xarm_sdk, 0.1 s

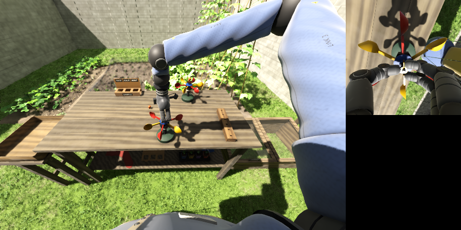R 633 23 1004, 0 0 -100, -97 -23 0, 8, tips 0 -18 159, 15 12 159, -15 14 160. Base. Camera 139 -7 1509, 72 -3 -70, -5 -100 0
arm.set_servo_cartesian([632.7, 23.3, 1004.4, 179.9, 0.3, -77.0])
arm.set_gripper_position(45)
arm.move_thumb(0.0, -17.9, 159.1)
arm.move_index(15.2, 11.8, 159.4)
arm.move_middle(-15.2, 13.7, 160.1)
base.move(0.0, 0.0, 0.0)

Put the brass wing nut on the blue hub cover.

arm.set_servo_cartesian([630.9, 22.2, 1013.2, 179.9, 0.4, -76.8])
arm.set_gripper_position(76)
arm.move_thumb(0.0, -20.9, 159.1)
arm.move_index(15.2, 15.8, 159.4)
arm.move_middle(-15.2, 17.7, 160.1)
base.move(0.0, 0.1, 0.0)
